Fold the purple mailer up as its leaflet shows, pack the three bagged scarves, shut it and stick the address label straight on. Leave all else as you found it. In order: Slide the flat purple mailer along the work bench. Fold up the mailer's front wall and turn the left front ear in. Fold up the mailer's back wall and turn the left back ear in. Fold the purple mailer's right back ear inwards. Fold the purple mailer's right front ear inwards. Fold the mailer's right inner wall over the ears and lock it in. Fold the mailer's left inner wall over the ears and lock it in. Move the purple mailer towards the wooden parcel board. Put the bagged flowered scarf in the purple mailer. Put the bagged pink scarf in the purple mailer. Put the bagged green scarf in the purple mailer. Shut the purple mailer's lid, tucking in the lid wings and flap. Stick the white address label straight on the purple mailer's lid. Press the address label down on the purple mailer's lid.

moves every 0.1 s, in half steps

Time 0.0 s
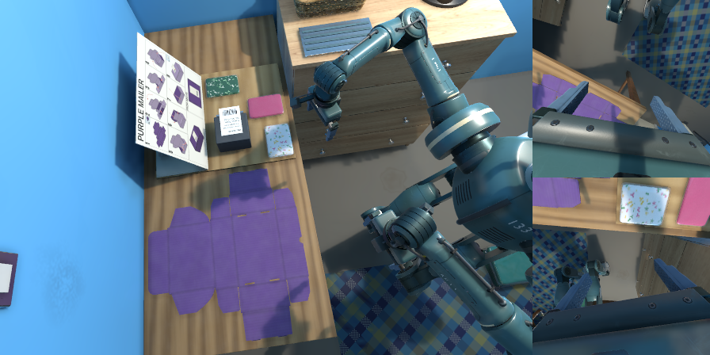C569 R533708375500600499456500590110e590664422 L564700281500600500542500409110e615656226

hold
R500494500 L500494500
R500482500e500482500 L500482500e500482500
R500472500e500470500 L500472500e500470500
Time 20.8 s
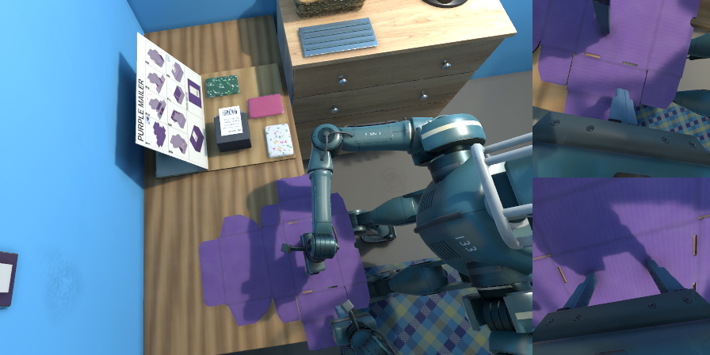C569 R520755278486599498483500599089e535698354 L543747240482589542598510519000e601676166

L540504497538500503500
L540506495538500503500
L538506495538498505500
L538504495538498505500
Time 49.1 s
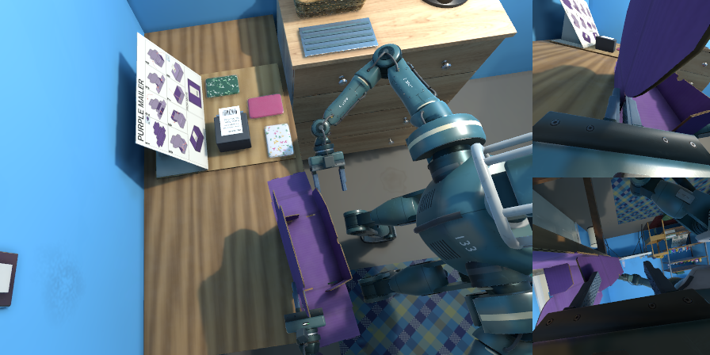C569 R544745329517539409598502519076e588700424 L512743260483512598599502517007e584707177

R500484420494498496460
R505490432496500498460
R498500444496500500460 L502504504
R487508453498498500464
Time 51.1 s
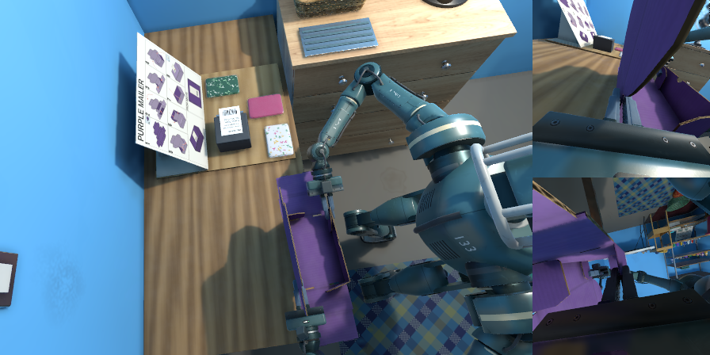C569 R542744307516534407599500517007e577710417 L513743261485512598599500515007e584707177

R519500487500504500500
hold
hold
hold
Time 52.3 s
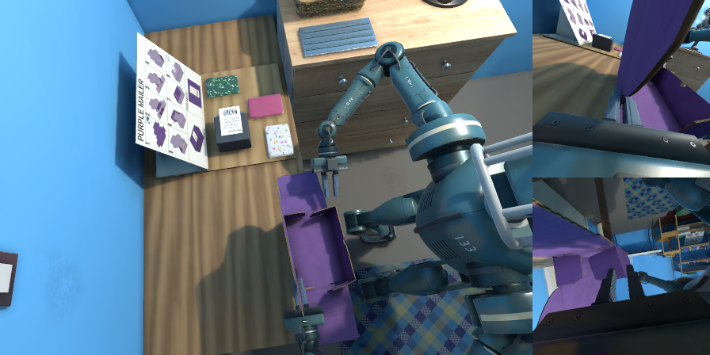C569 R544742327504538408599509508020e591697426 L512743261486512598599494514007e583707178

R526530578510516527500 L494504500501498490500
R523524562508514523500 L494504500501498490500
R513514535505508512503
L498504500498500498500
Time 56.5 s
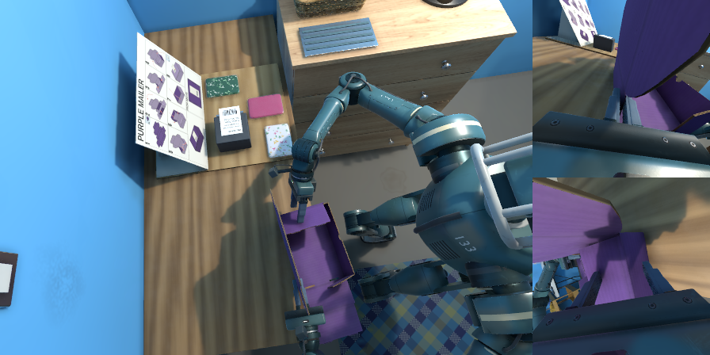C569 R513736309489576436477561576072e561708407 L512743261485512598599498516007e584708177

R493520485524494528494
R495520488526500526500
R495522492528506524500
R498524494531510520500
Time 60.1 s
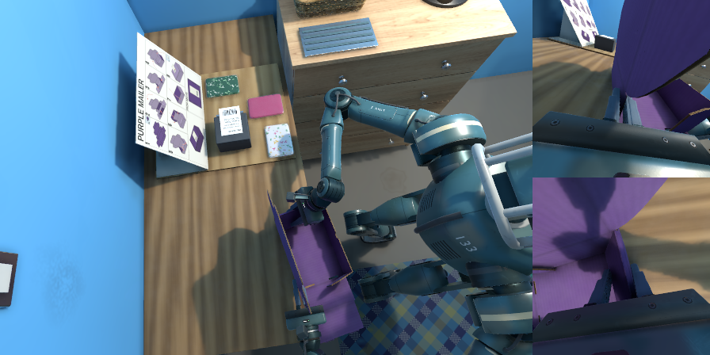C569 R509747309452586483473503596034e548707392 L512743261483512598599499517007e584708177

R479530512508498499490
R485528513508504499490
R487526511506506500490
R487526511506506500490
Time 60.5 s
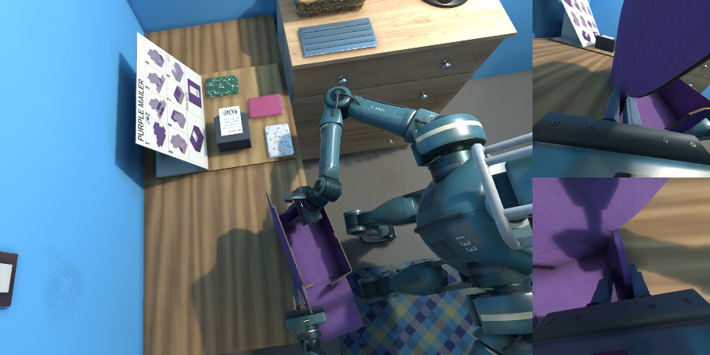C569 R508748309452586483470502595029e548707392 L512743261483512598598499518007e584708177

R489524509506506500490
R489524509506506500490
R489522507504506500490
R489522507504506500490
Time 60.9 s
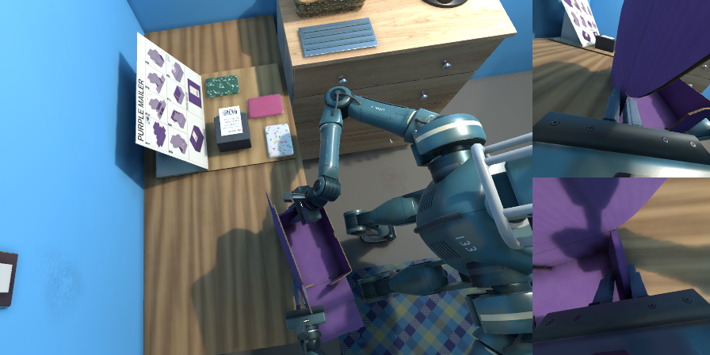C569 R508748310453587483470502595024e548707392 L512743261483512598598499518007e584708177

R490520505504506502490
R490520505504506502490
R492518503504506502490
R492518503504506502490
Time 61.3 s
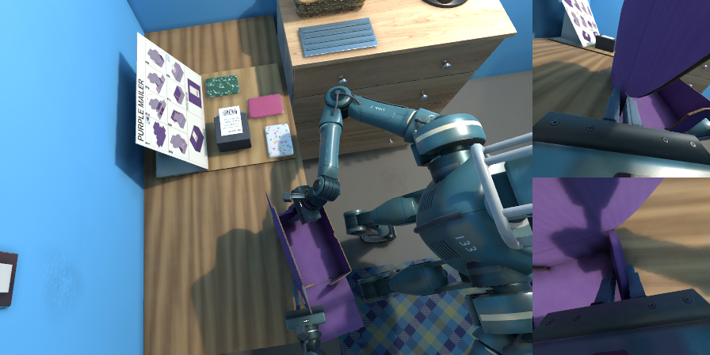C569 R507748310453587483470502595020e548707392 L512743261482512598598499518007e584708177

R492518503504506502490
R492516501504506502490
R494516502
R494516502
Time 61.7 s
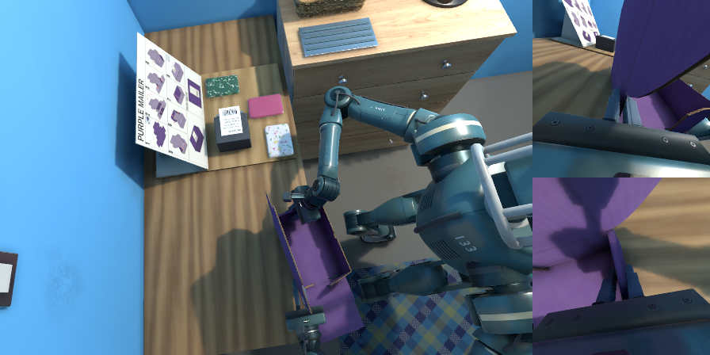C569 R507749310453587483470502595018e549707392 L512743261482512598598499518007e584708177

hold
hold
hold
hold
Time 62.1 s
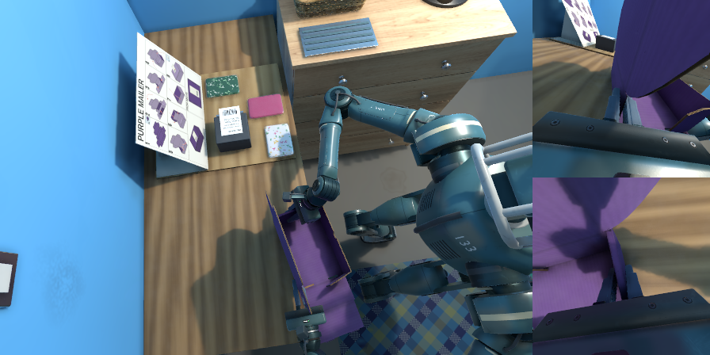C569 R507749310453587484470502595016e549707392 L512743261482512598598499518007e584708177

R498502500500500500500
hold
R498500498500500500490
hold
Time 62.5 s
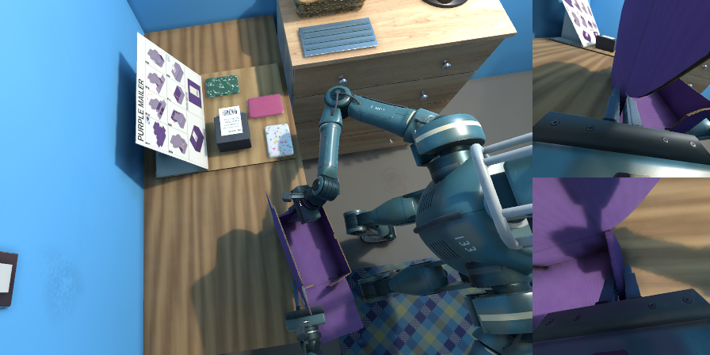C569 R507749310454587483469502595009e549707393 L512743261483512598598499518007e585708177

R498500498500502500494
R498500498500502500495
R500500500500500500500
hold
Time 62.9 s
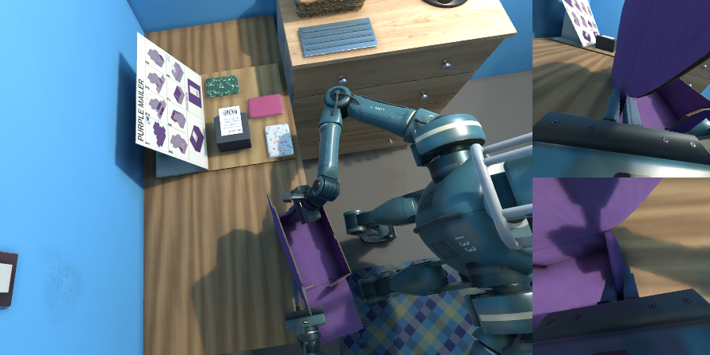C569 R507749310453587484468500595008e549707393 L512743261483512598598499518007e585708177

hold
hold
R500500500500500500500
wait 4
R498500500500500500520
hold
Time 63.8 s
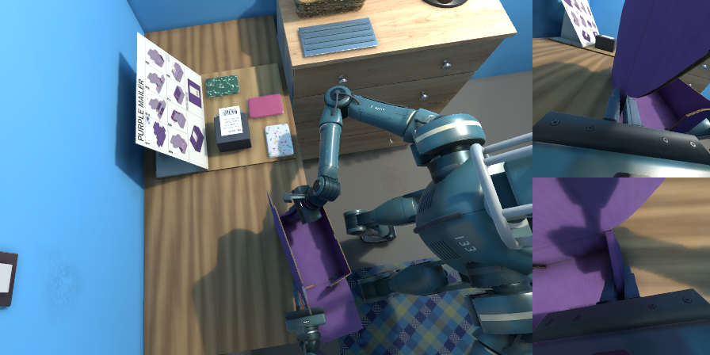C569 R508749310453587484468500595015e549707393 L512743261483512598599499517007e585708177

hold
hold
hold
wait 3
R494504500
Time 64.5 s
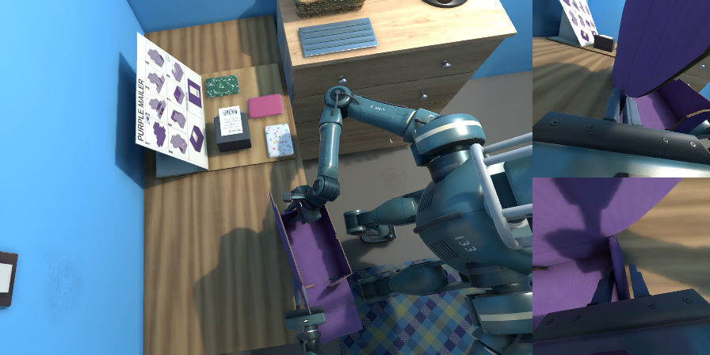C569 R508749310453587484468500595028e549707393 L512743261484512598599498516007e584708177

R486512497500502502500
R480516495
R480512497500498500500
R484504497500494500500
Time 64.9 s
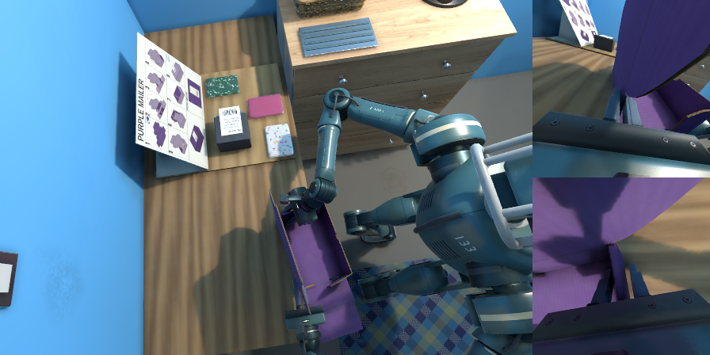C569 R504751310453587484468500595028e548707391 L513743261484512598599498516007e584708177

hold
hold
R498504502
R498504502500500500472
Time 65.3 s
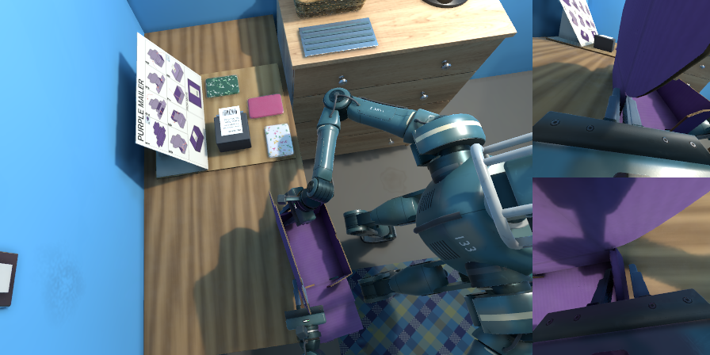C569 R503751309453587483466500594028e548707391 L513743261484512598599498516007e584708177

hold
hold
hold
hold
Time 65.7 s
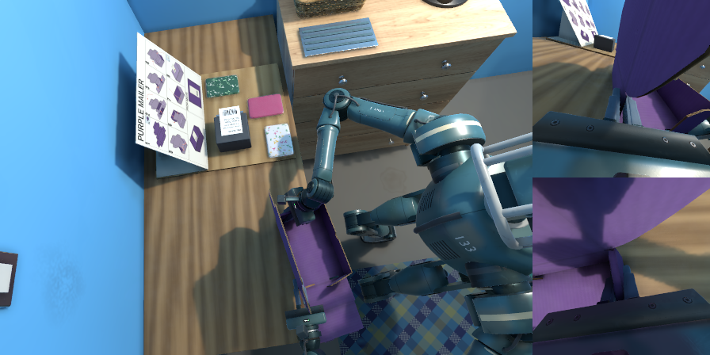C569 R503751310453587484467500595009e548707391 L513743262484512598599498516007e584708177

hold
hold
hold
hold
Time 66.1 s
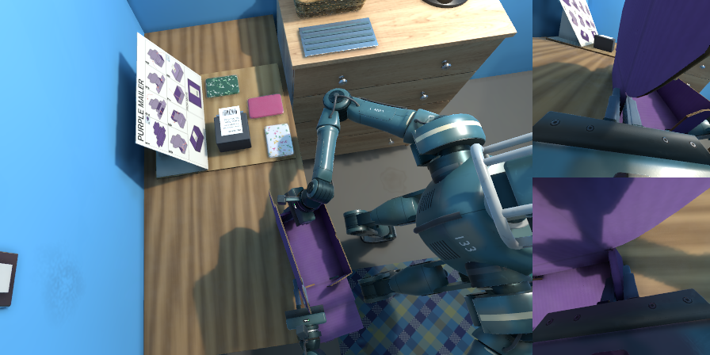C569 R503751310453587485468499595008e548707391 L513743262484512598599498516007e584708177

hold
R500510500498496500507
R500520500
R500526500
R500532500498498500507
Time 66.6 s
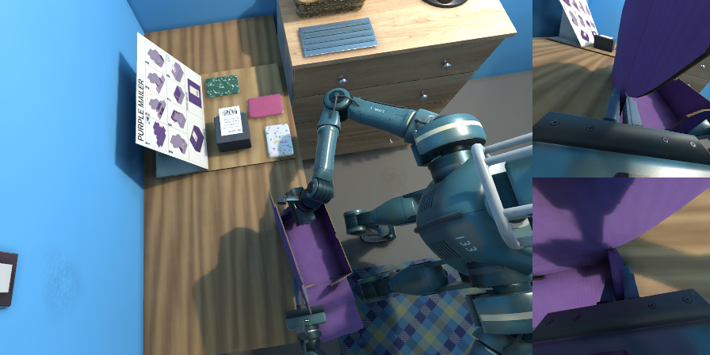C569 R503751310452586484468500595009e548708391 L513743262484512598599498517007e584708177

R500538500
R502544500500498498507
R502544500
R502542500498496498510
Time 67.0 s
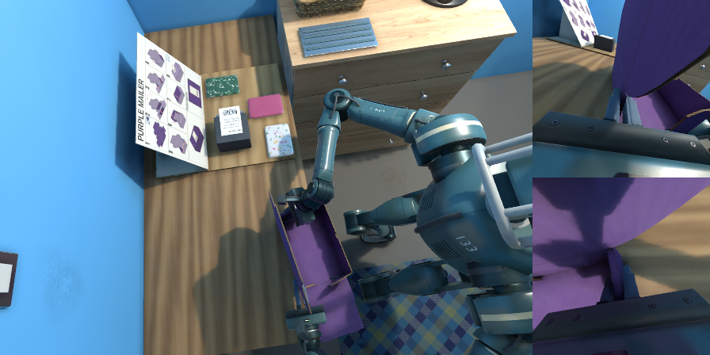C569 R503751310452586484468499595010e548708391 L513743262484512598599499517007e584708177

R500542500498496498507
R498540502
R498540502502500504500
hold
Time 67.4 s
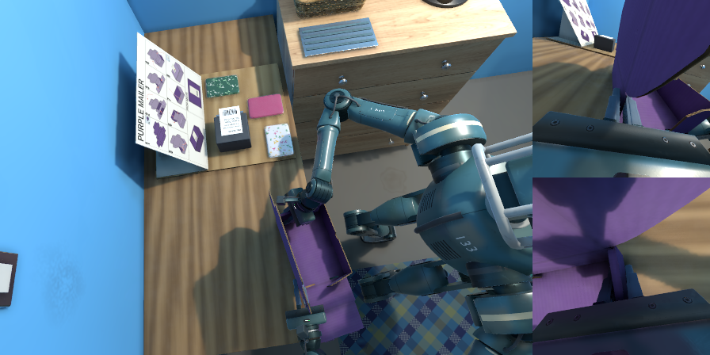C569 R503752309455588483466501594017e548708391 L513743262484512598599499517007e584708177

R498540502
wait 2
R496528502
R496514502
R496502502
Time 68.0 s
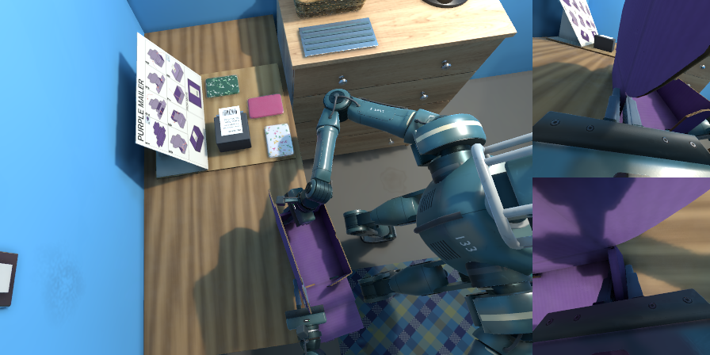C569 R504752309455588484466500594017e548708391 L513743262484512598599498517007e584708177

R496492502500500506483
R496492502
hold
hold
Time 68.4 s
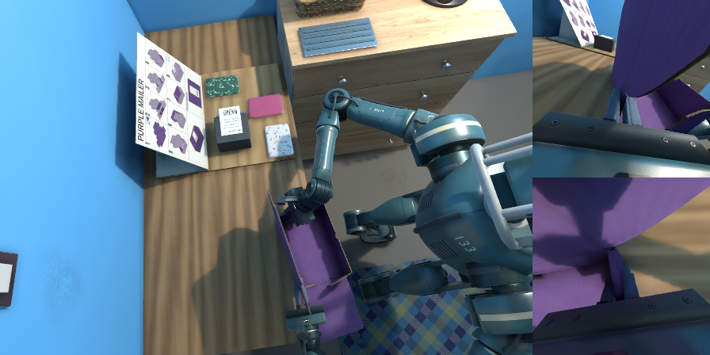C569 R503751310454588485467499595009e548707391 L513743262484512598599498516007e584708177

R498498498498498504500
hold
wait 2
R500508498498498502508
R500518498
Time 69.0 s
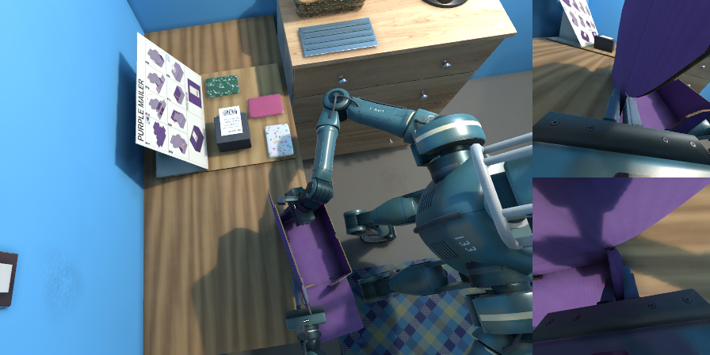C569 R503751310454587485468500595009e548707391 L513743262484512598599498517007e584708177

R500524500
R500528500498498502508
R502536500
R502540500
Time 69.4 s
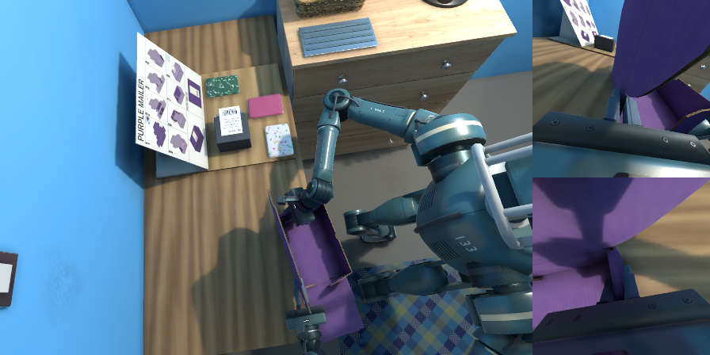C569 R503751309453587484468500595010e548708391 L513743262484512598599498517007e584708177

R502546500
R502550500500496500508
R502550500
hold
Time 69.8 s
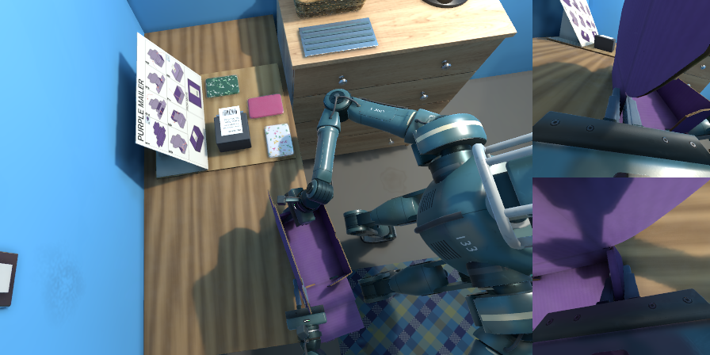C569 R503752309453587484468499595010e548708391 L513743262483512598599499517007e584708177

hold
hold
hold
R502538500498498500490
R502528500
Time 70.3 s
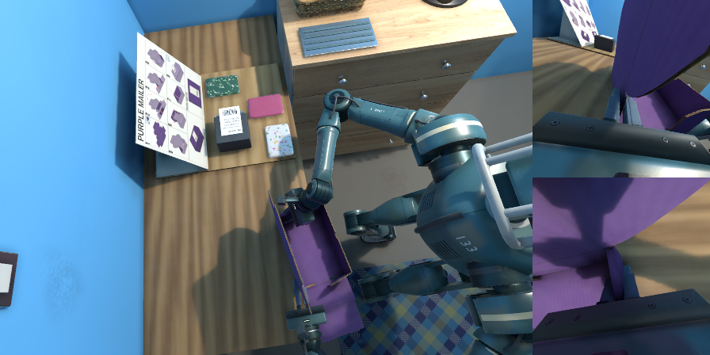C569 R503752309453587484468500595010e548708391 L513743262483512598599499517007e584708177

R502518500498500502500
R502508500
R500498500500502502500
R502490500
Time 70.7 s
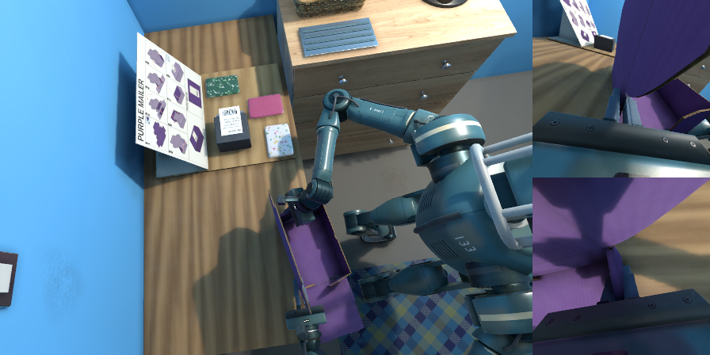C569 R503752310453587485469500595009e548708391 L513743261484512598599498516007e584708177

R506488500498504502500
R510492501498506502500
R514496501496508502500
R516498501496510500500
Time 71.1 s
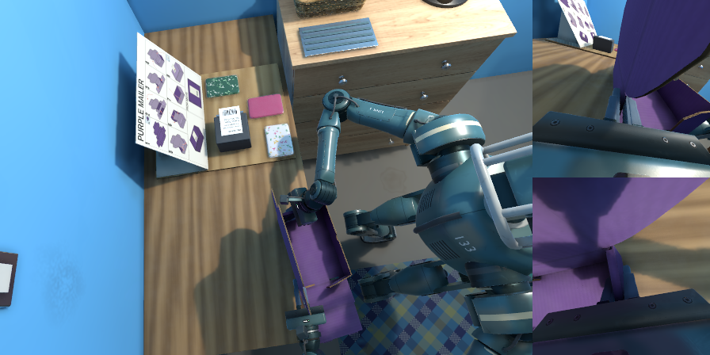C569 R505751310452587488473499596009e547708390 L513742262485511598599499515007e584708177

R516498499496510500500
R514498499496510500500
R514498499496508502500
R514498501496508502500
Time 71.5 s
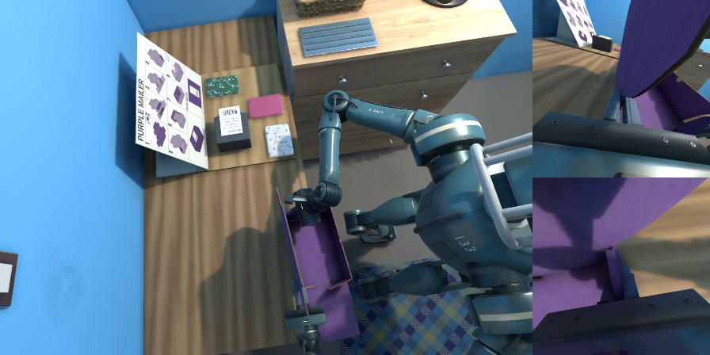C569 R508751311452587491479498598009e547708390 L513742261486512598599499514007e584708177

R510500499496506502500
hold
R500498498
hold
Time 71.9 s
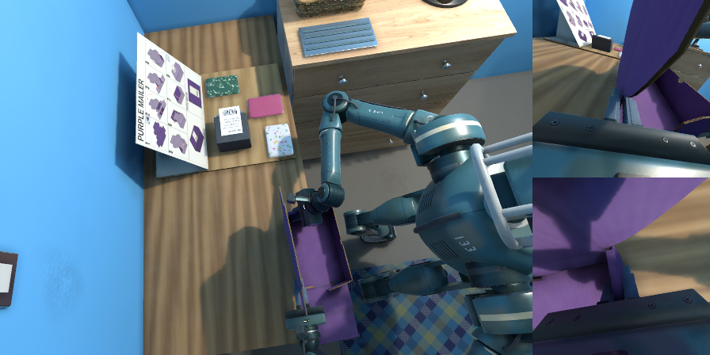C569 R510751311452587492481499598009e547709389 L513742261486512598599499514007e584708177

R500500498496500502507
R500508498
R500518498498500502507
R500522500
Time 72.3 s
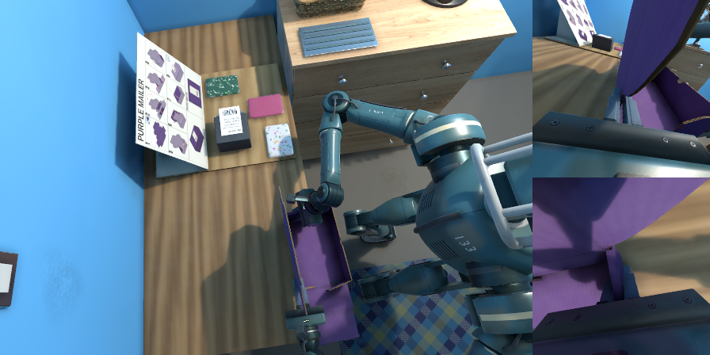C569 R510752310452587491481500598009e547709390 L513743262486512598599499515007e584708177

R500524500
R500530500
R500538500
R500544502
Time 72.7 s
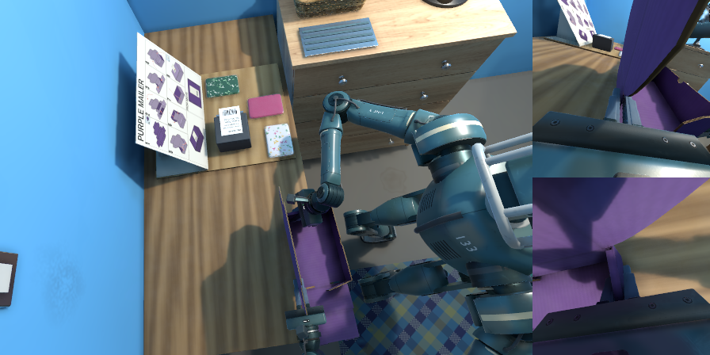C569 R510752310452587491481500598010e547709389 L513743261485512598599499515007e584708177

R500550502
hold
R500550502
hold
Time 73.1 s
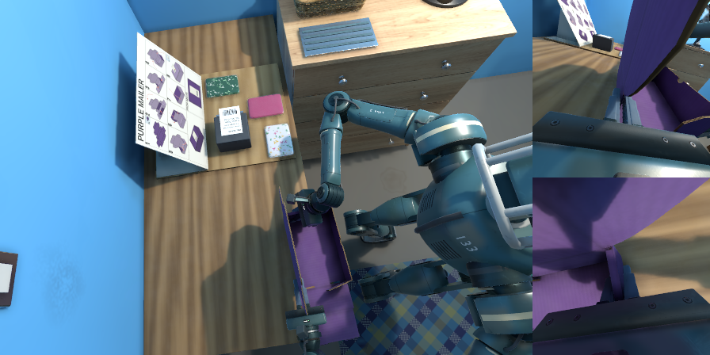C569 R510752310452587491481500598009e547709389 L513743261485512598599499515007e584708177

hold
hold
R500550506504500504509
R499552510508500505500
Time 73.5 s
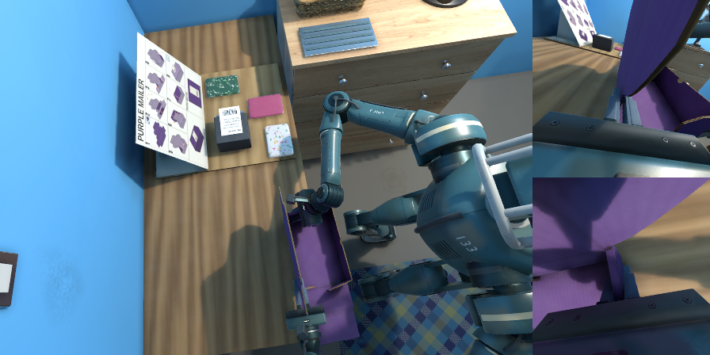C569 R510753310452588491481499598010e547709389 L513743261485512598599499515007e584708177

R497552514510500505500
R497552516512502507500
hold
R495552516510502507509
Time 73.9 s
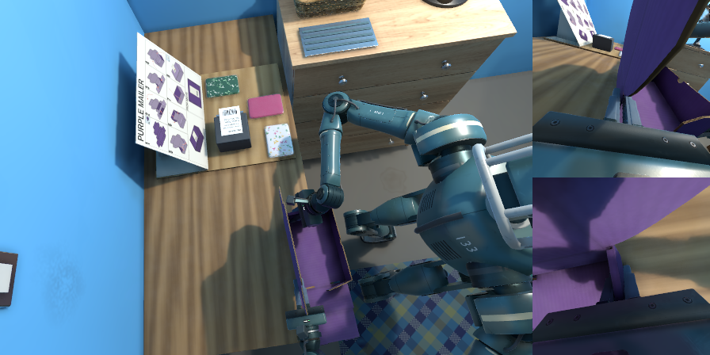C569 R510753311452588493480497598010e547709389 L513743261485512598599499515007e584708177

hold
R497550514508504507500
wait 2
R497552516510504507500
R495554518513504509500
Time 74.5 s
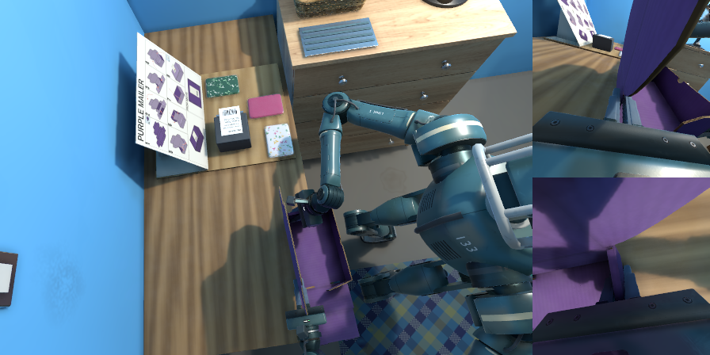C569 R510753311452588494479496598011e547709389 L513743261485512598599499515007e584708177

R495556520517504509509
R495558520519506509500
R495558520517506509509
hold
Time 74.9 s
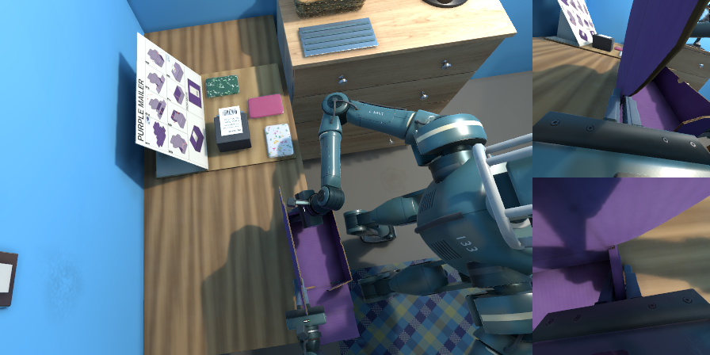C569 R510753311452587496478492597013e546709388 L513743261485512598599499515007e584708177

R497558520514508507509
hold
R497558518512508507509
hold
R497558518510508507509
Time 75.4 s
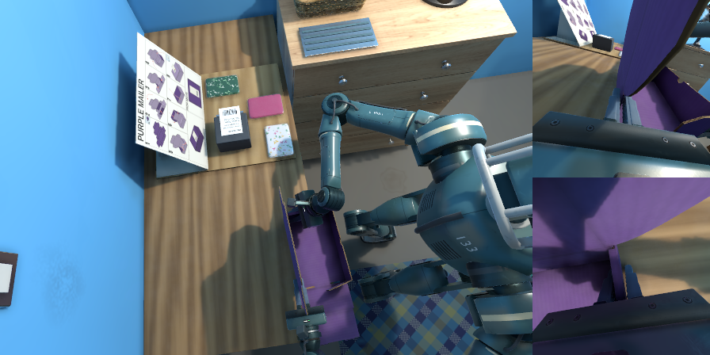C569 R510753311451587497478491597015e546709387 L513743261485512598599499515007e584708177

R497558518510508507510
R497550514506508506508
R500536506500506506500
R502522502493504508500
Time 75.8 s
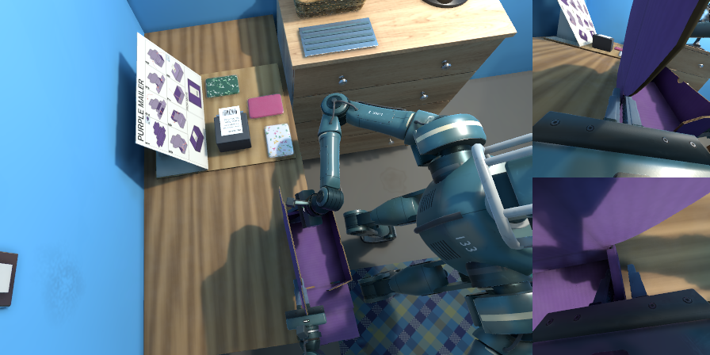C569 R510753312453588498479491597024e546709387 L513743261485512598599499515007e584708177

R504510498491504507500
R506500496489504507500
R506488494488502505500
R504488496
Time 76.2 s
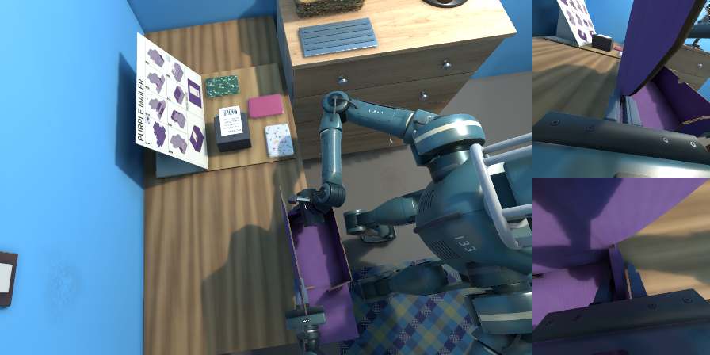C569 R511751310452587491481500598024e547709389 L513743262486512598599498514007e584708177

R500494498498500504500
hold
hold
hold
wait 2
